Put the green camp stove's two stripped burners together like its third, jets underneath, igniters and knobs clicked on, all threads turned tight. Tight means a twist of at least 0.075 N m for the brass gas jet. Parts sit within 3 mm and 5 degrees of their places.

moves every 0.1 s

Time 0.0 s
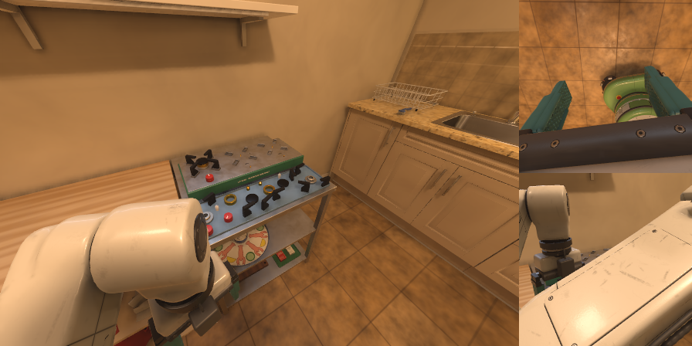C537 R478596272500600500576500565094e481569196 E460537

hold
B501500499
B504499497
R500500500 B509498494
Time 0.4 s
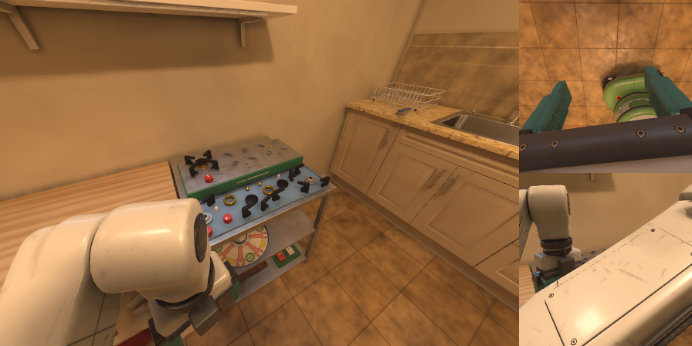C537 R478596272500600500576500565094e481570196 E460537

B513497491
B517497488
B521496485
B525495482
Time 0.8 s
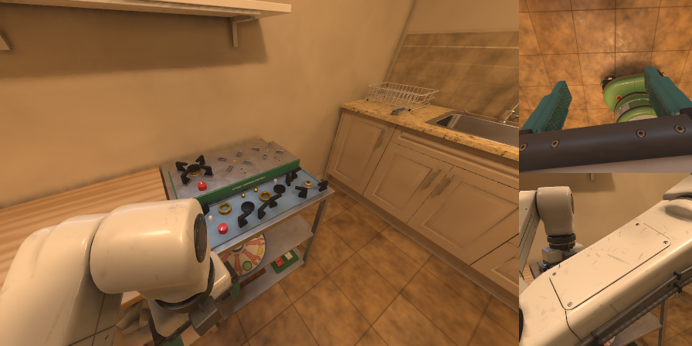C537 R478596272500600500576500565094e482570194 E460537

B528494479
B531493477
B534492476
B537492474
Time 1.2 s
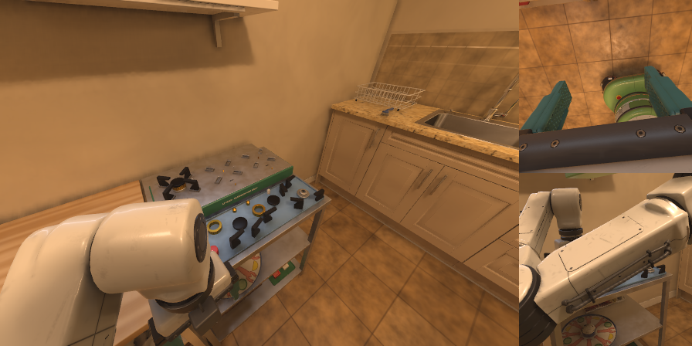C537 R478596272500600500576500565094e482570193 E460537

B539492472
B540491471
B541490470
B542490469
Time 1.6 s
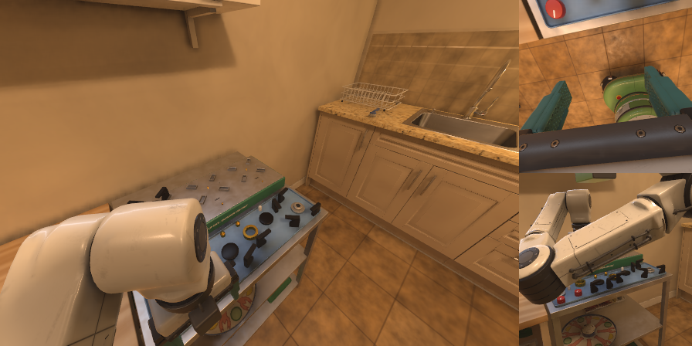C537 R478596272500600500576500565094e482570193 E460537

B543491469
B543491469
B542490470
B541490470
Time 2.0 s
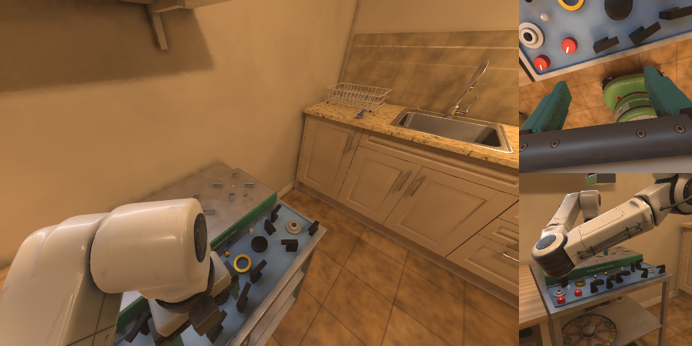C537 R478596272500600500576500565094e482569193 E460537

B539491471
B538492473
B536493474
B533493476
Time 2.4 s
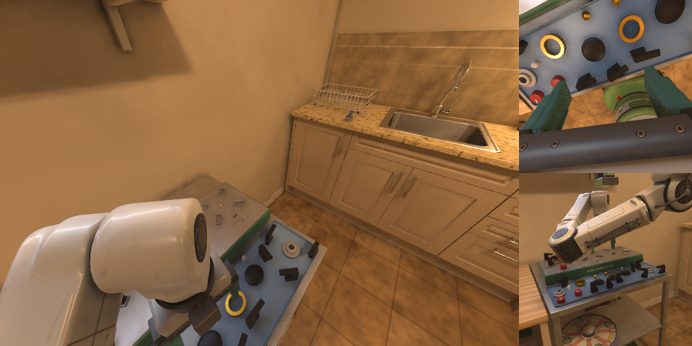C537 R478596272500600500576500565094e482569193 E460537

B530493478
B527494481
B523495483
B520496486
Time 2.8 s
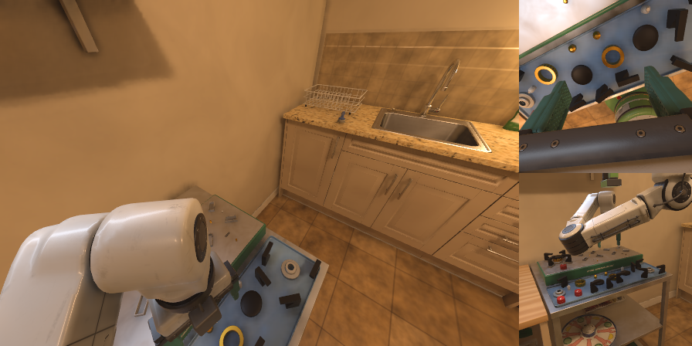C537 R478596272500600500576500565094e481569195 E460537

B516497488
B512498491
B507498495
hold
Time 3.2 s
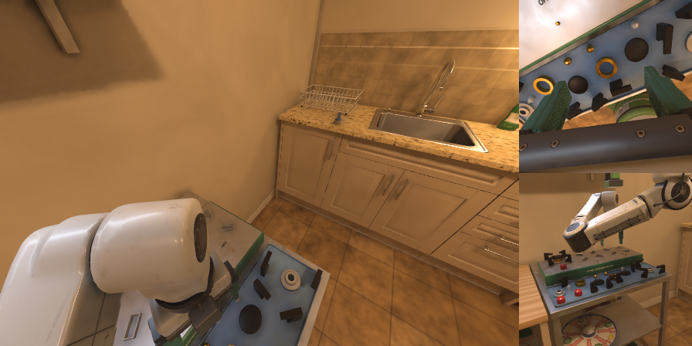C537 R478596272500600500576500565094e481569196 E460537

hold
hold
hold
E501500
E515505
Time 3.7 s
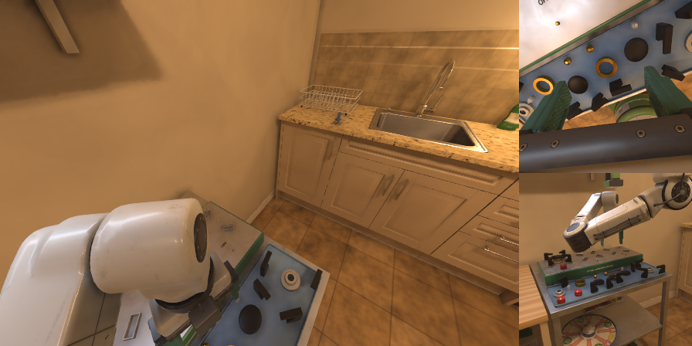C537 R478596272500600500576500565094e481569196 E460537

E543514
E577526
E607536
E626542
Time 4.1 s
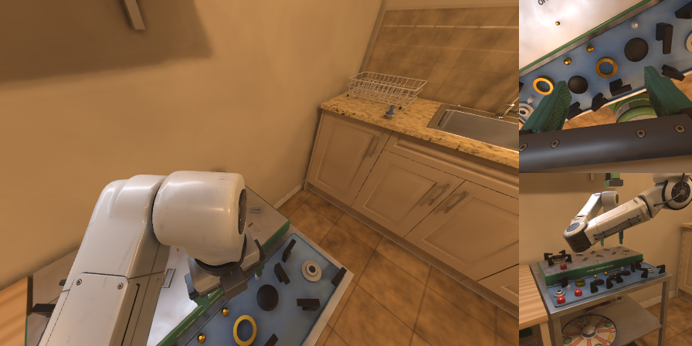C542 R491594278500600500591500542094e473567204 E476543

E629543
E616539
E588529
E552517
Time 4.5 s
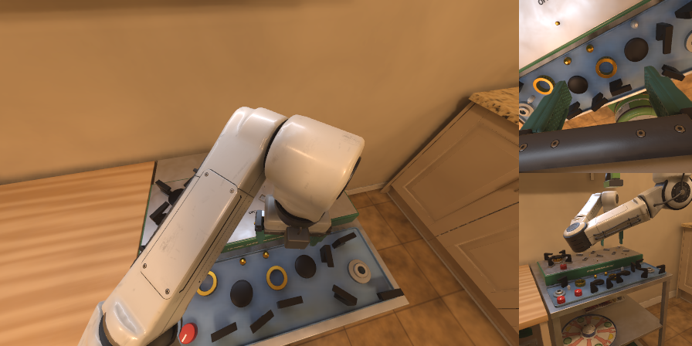C552 R517591279500600500600500491094e465564223 E505552

hold
hold
hold
hold
hold
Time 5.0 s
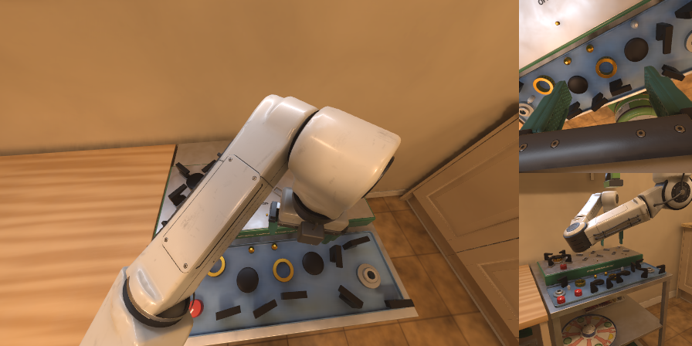C554 R520590278500600500599500483094e464563226 E510554

hold
R497502500500499500460
R493507501500498500460
R489522501500496500460
R487537501500492500500
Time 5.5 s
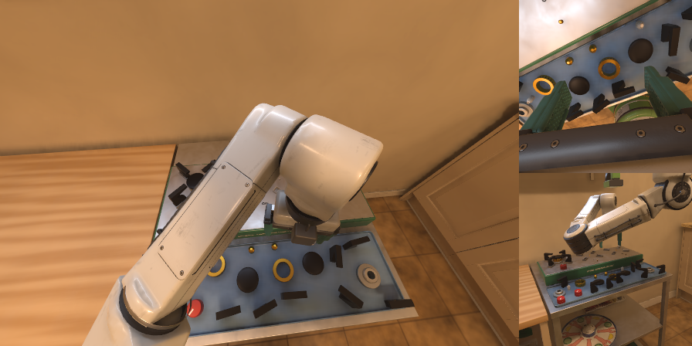C554 R518594278500600500599500486094e464566223 E510554

R487547502500489500500
R488551502500488500460
R490552501500488500460
R493548500501489500460
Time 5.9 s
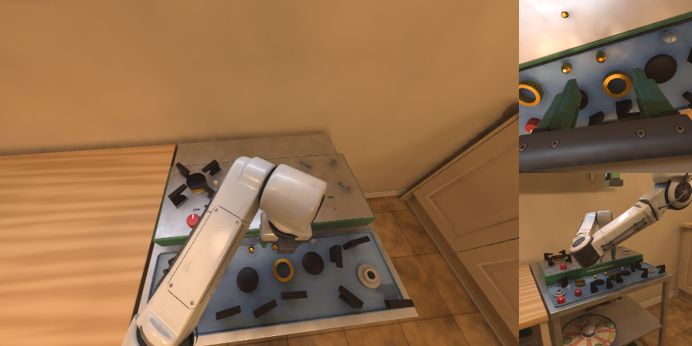C554 R513616279500600499600500503063e467576213 E510554

R496538500501493500468
R498527500500497500500
R499514500
R500504500500499500500
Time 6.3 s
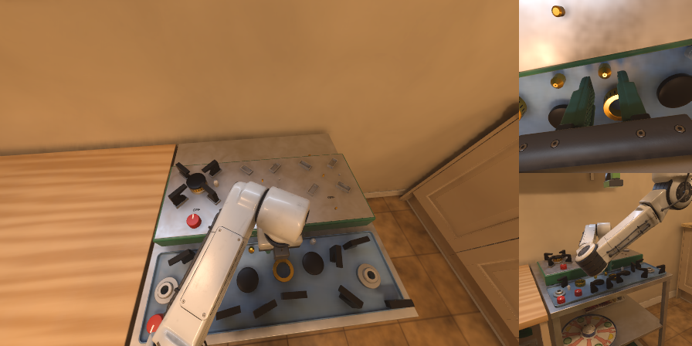C554 R512628279500600500600500509031e470582208 E510554

hold
hold
hold
hold
R500507499
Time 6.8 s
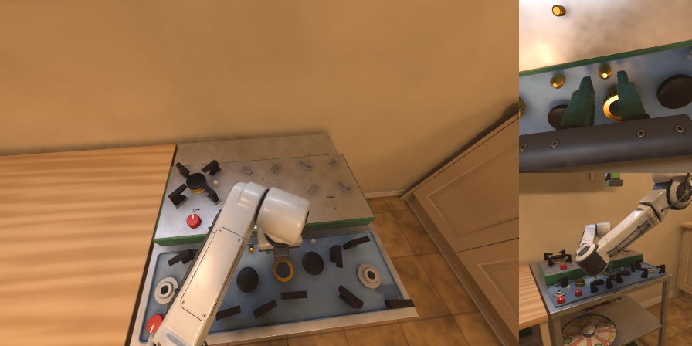C554 R511628279500600500599500510031e470582208 E510554

R500515499
R500515500
R501511500
hold
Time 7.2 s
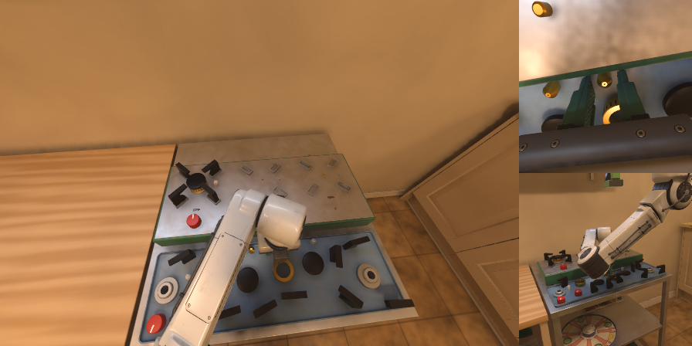C554 R512634278500600500599500510031e471584207 E510554

hold
hold
R500500500500500500469
hold
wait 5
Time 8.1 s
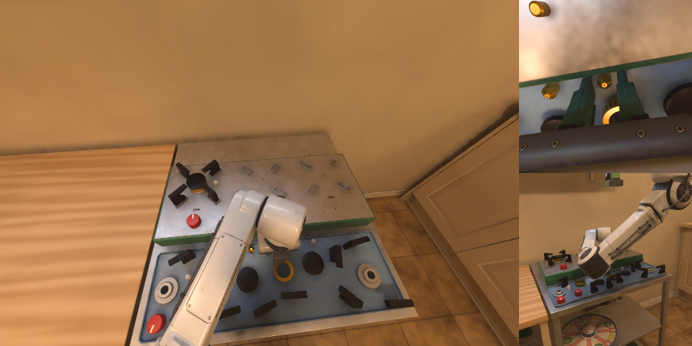C554 R512634278500600500599500510026e471584206 E510554

hold
hold
hold
hold
hold
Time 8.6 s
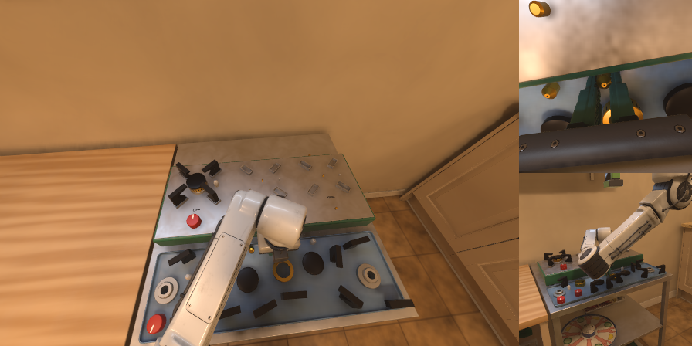C554 R512634278500600500599500510017e471584206 E510554

R500482500500499500500
R502464502500495500500
R509451511500482501500
R516448520500468501500e502488542
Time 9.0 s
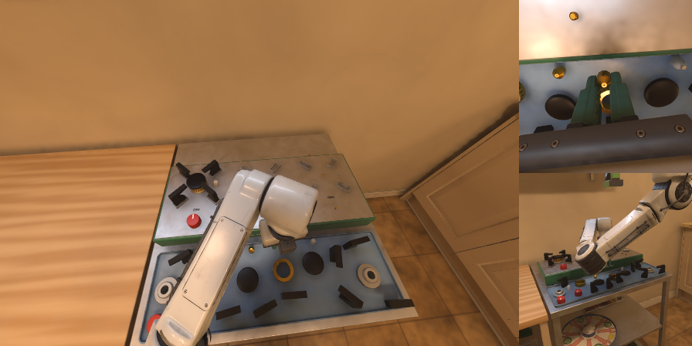C554 R514619281500600500596500528017e470581212 E510554

R523455529500460500500e506485552
R528465535500457500500e515489556
R533475540500454500500e524494557
R535481543500452500500e527492555
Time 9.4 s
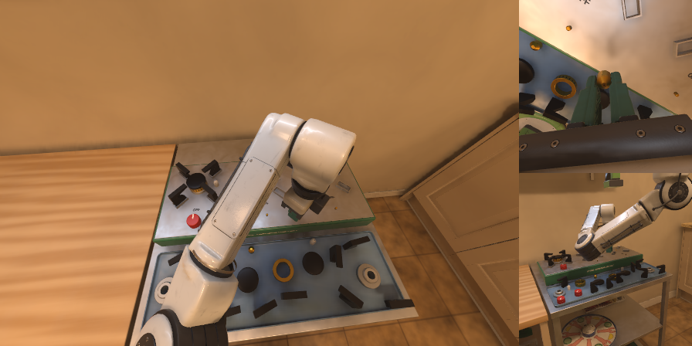C554 R526605297500600499560501580017e476577235 E510554

R536488545500452500500e530490551
R537493547501452500500e534492547
R539499548501451500500
R540503549501452500500
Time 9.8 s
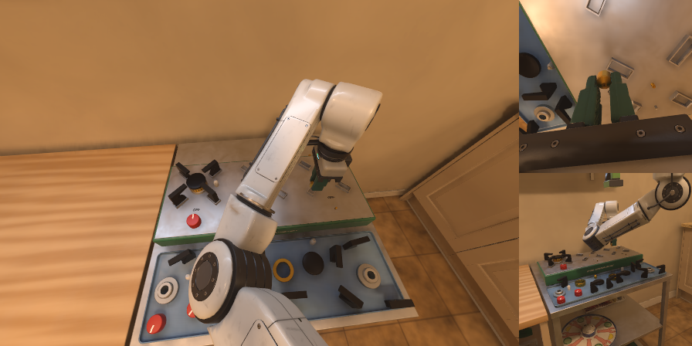C554 R542602317500600499493501600017e490573256 E510554

R539509549501458501500
R536514546501465501500
R525520533501478500500
R513523517
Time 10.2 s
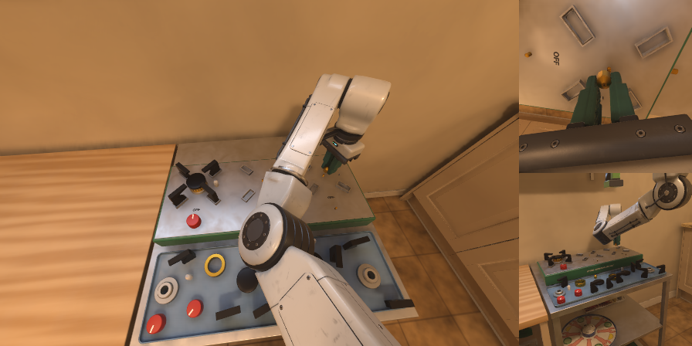C554 R555609333500600498453501588017e507571269 E510554

R504519507
R501511502501500500500
R499504500
R499501500
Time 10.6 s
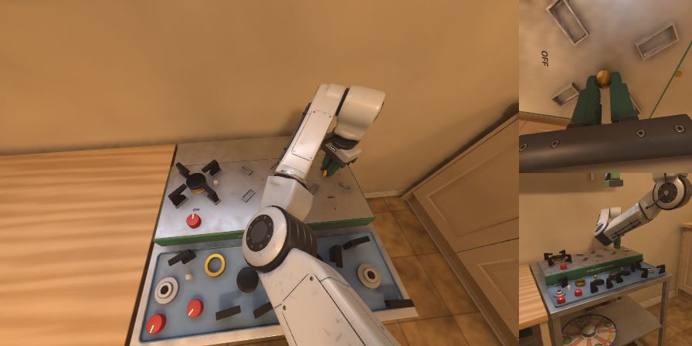C554 R556613334500600500453500588017e508573268 E510554

hold
hold
R500501500
R500504500
R500506500
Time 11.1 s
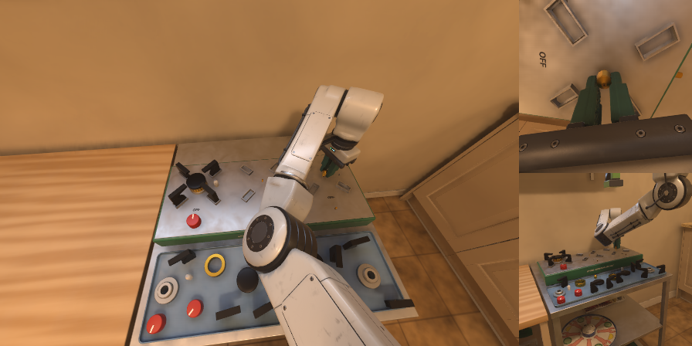C554 R556614334500600499453501588017e508573268 E510554

R500506500
R500506500
R500506500
R499504499
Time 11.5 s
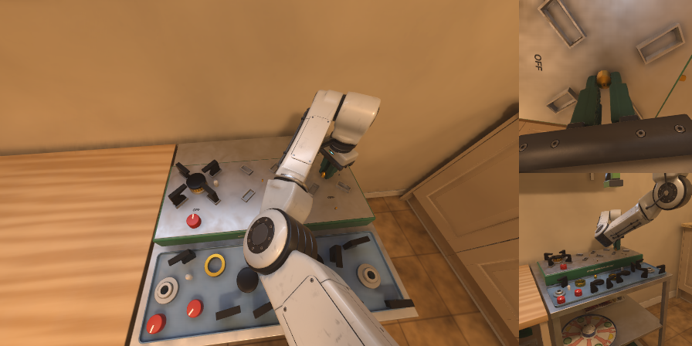C554 R556617334500600500453500588017e509574268 E510554

hold
hold
R500501498500523500500
R501501497500546500500
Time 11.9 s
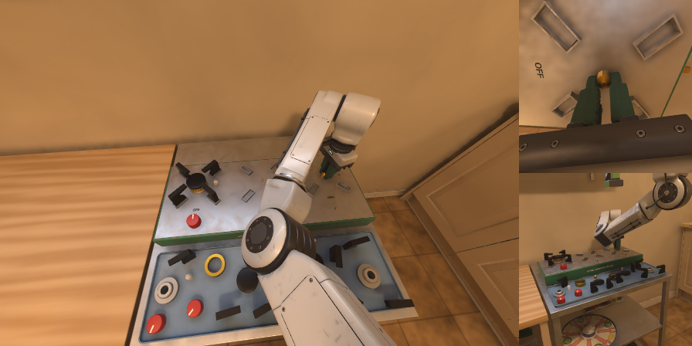C554 R556617334500600500473500596017e508574268 E510554

R500501496500556500500
R499501496500557500500e492492501
R498501496500557500500e492493500
R498501496500557500500
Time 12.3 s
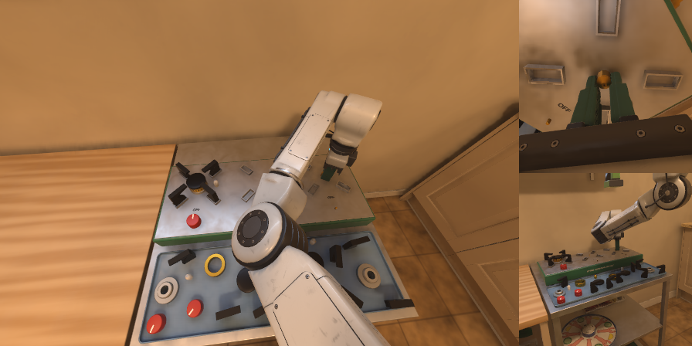C554 R555617332500600500552500585017e505570268 E510554

R497501497501558500500
R497501497500558500500e493495499
R496501498500557500500e497500498
R496501499500557500500e495496499
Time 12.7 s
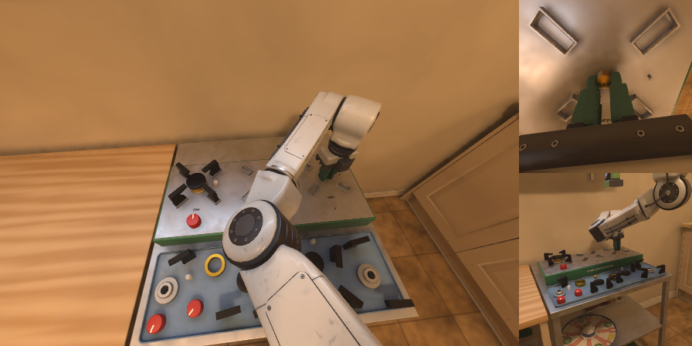C554 R554617331500600500598500519017e502567268 E510554

R496501500500557500500e496497499
R496501500500557500500e497499499
R496500501500557500500e498499499
R497500502500557500500e499501499
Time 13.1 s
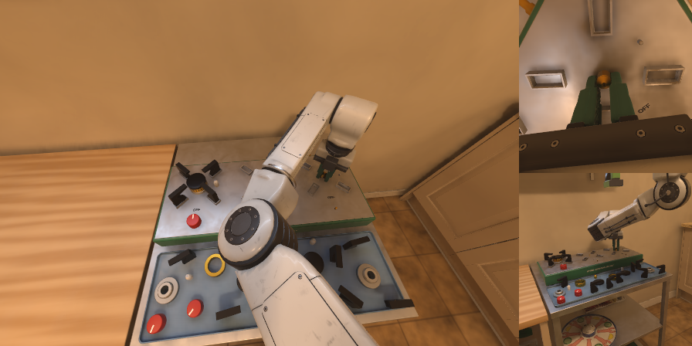C554 R553617332500600500580500440017e500566268 E510554

R497500502500556500500
R498500503500556500500e500500500
R499500503500557500500
R500500503500557500500e503503500
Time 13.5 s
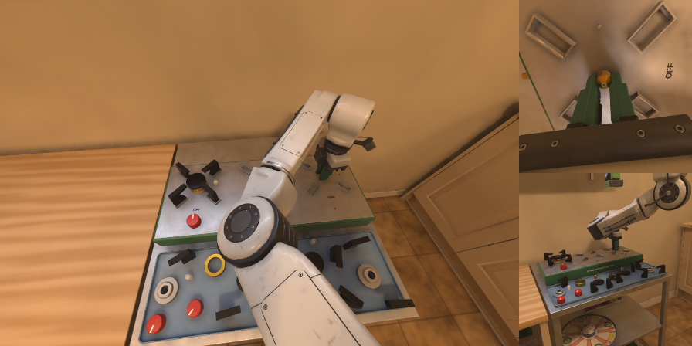C554 R552617333500600500510500400017e500565268 E510554

R500500503500557500500e504504500
R501500503500557500500e505504500
R502500503500557500500e505504500
R502500502500556500500e504502501
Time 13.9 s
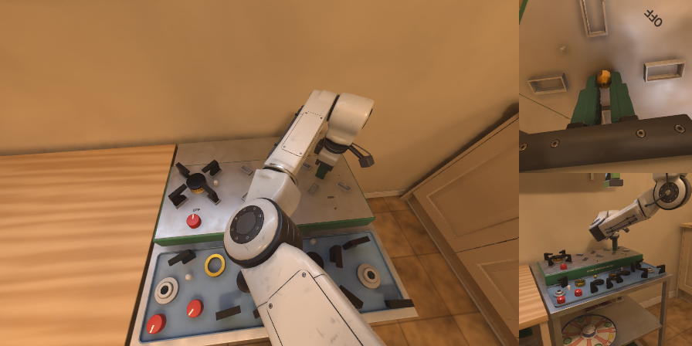C554 R552617334500600500433500426017e502567268 E510554

R503500502500556500500e502498502
R503500501500557500500e503500502
R503500500500557500500
R503500500500553500510
